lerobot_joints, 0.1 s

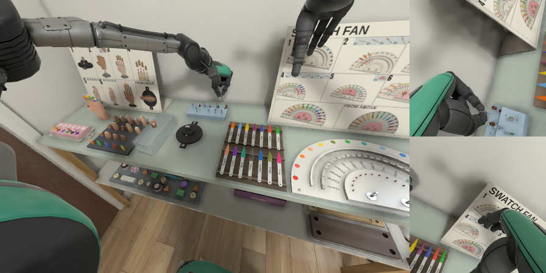R joints 111 17 -69 83 -120 97 -121, 602 4 256, 0 0 -100, 100 0 0, 96, tips 15 -12 123, 21 106 124, 4 106 125, -13 107 122, -28 104 102. L joints -41 137 42 89 108 -28 -3, 670 216 104, 18 10 -98, -80 59 -9, 0, tips 15 -37 124, 17 -53 125, 6 -44 70, -10 -41 62, -21 -39 56. Torso joints 162. Camera 182 37 404, 61 35 -71, 40 -91 -10
{"right_j1.pos": 110.8, "right_j2.pos": 16.8, "right_j3.pos": -69.0, "right_j4.pos": 83.0, "right_j5.pos": -119.7, "right_j6.pos": 96.9, "right_j7.pos": -120.9, "right_grip.pos": 100, "right_thumb_x.pos": 15.0, "right_thumb_y.pos": -12.0, "right_thumb_z.pos": 123.1, "right_index_x.pos": 21.1, "right_index_y.pos": 105.6, "right_index_z.pos": 124.2, "right_middle_x.pos": 4.0, "right_middle_y.pos": 106.3, "right_middle_z.pos": 125.3, "right_ring_x.pos": -12.5, "right_ring_y.pos": 106.7, "right_ring_z.pos": 121.6, "right_little_x.pos": -28.1, "right_little_y.pos": 104.3, "right_little_z.pos": 102.2, "left_j1.pos": -40.8, "left_j2.pos": 137.2, "left_j3.pos": 41.6, "left_j4.pos": 88.7, "left_j5.pos": 108.3, "left_j6.pos": -27.7, "left_j7.pos": -2.7, "left_grip.pos": 0, "left_thumb_x.pos": 15.2, "left_thumb_y.pos": -37.2, "left_thumb_z.pos": 124.4, "left_index_x.pos": 16.5, "left_index_y.pos": -53.4, "left_index_z.pos": 125.4, "left_middle_x.pos": 6.1, "left_middle_y.pos": -43.7, "left_middle_z.pos": 69.7, "left_ring_x.pos": -10.0, "left_ring_y.pos": -41.0, "left_ring_z.pos": 61.7, "left_little_x.pos": -21.5, "left_little_y.pos": -39.3, "left_little_z.pos": 56.5, "t1.pos": 162.0}

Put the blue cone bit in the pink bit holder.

{"right_j1.pos": 110.8, "right_j2.pos": 16.7, "right_j3.pos": -69.0, "right_j4.pos": 83.0, "right_j5.pos": -119.7, "right_j6.pos": 96.9, "right_j7.pos": -120.9, "right_grip.pos": 100, "right_thumb_x.pos": 14.9, "right_thumb_y.pos": -12.0, "right_thumb_z.pos": 123.1, "right_index_x.pos": 21.1, "right_index_y.pos": 105.6, "right_index_z.pos": 124.3, "right_middle_x.pos": 3.9, "right_middle_y.pos": 106.3, "right_middle_z.pos": 125.3, "right_ring_x.pos": -12.6, "right_ring_y.pos": 106.7, "right_ring_z.pos": 121.6, "right_little_x.pos": -28.2, "right_little_y.pos": 104.3, "right_little_z.pos": 102.2, "left_j1.pos": -32.0, "left_j2.pos": 131.3, "left_j3.pos": 38.1, "left_j4.pos": 94.5, "left_j5.pos": 106.0, "left_j6.pos": -32.0, "left_j7.pos": 1.2, "left_grip.pos": 0, "left_thumb_x.pos": 15.5, "left_thumb_y.pos": -40.7, "left_thumb_z.pos": 123.5, "left_index_x.pos": 17.2, "left_index_y.pos": -49.3, "left_index_z.pos": 124.0, "left_middle_x.pos": 6.0, "left_middle_y.pos": -43.7, "left_middle_z.pos": 70.2, "left_ring_x.pos": -10.0, "left_ring_y.pos": -41.1, "left_ring_z.pos": 61.5, "left_little_x.pos": -21.2, "left_little_y.pos": -39.3, "left_little_z.pos": 57.0, "t1.pos": 162.0}
